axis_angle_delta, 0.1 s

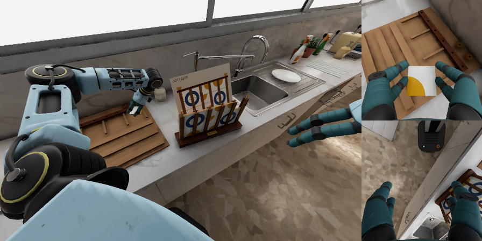R 380 -158 1306, 0 0 -100, 0 100 0, 112, tips 19 -66 131, 19 66 131, -19 66 131, -19 -66 131. L 397 509 1082, -33 52 -79, 84 55 0, 51, tips 18 34 131, 19 -33 131, -19 -35 131, -19 35 131. Base. Head 32 49. Camera 120 42 1531, 56 34 -75, 52 -85 0

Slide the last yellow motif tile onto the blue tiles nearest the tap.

right position: 0.0 0.0 0.0; index: 0.0 0.0 0.0; middle: 0.0 0.0 0.0
left position: 0.0 0.0 0.0; gripper: 5.1; thumb: 0.0 0.0 0.0; index: 0.0 0.0 0.0; middle: 0.0 3.2 -1.0; ring: 0.0 -3.2 -1.0
base: 0.0 0.1 -0.2
